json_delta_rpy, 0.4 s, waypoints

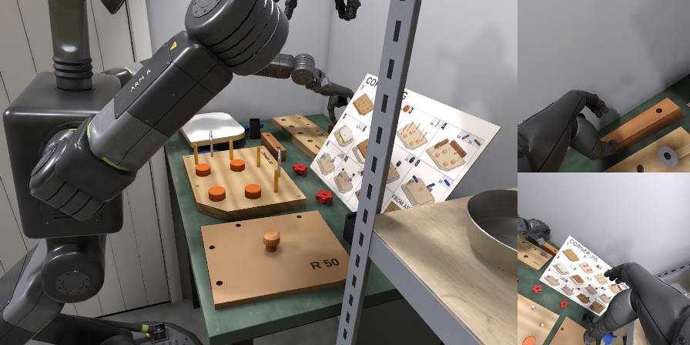R 492 -77 433, 0 0 -100, 100 0 0, 96, tips 15 -12 123, 21 106 124, 4 106 125, -13 107 122, -28 104 102. L 779 252 87, 25 0 -97, -97 -1 -25, 51, tips 15 -14 124, 24 -80 125, 6 -80 125, -10 -40 66, -21 -39 59. Base. Camera 159 -761 492, 27 84 -47, 95 -30 1

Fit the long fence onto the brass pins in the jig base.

{"right": {"position": {"x": 0.0, "y": -0.2, "z": 0.2}, "rotation": {"roll": 0.1, "pitch": 0.0, "yaw": 0.0}, "thumb": {"thumb_x": 0.0, "thumb_y": 0.1, "thumb_z": 0.0}}, "left": {"position": {"x": -0.2, "y": -0.2, "z": -25.4}, "rotation": {"roll": -0.1, "pitch": -0.2, "yaw": 0.1}, "thumb": {"thumb_x": 0.1, "thumb_y": 0.6, "thumb_z": 0.0}, "index": {"index_x": 0.0, "index_y": -0.1, "index_z": 0.0}, "ring": {"ring_x": -0.1, "ring_y": 0.1, "ring_z": 0.0}, "little": {"little_x": 0.3, "little_y": -0.1, "little_z": 0.0}}}
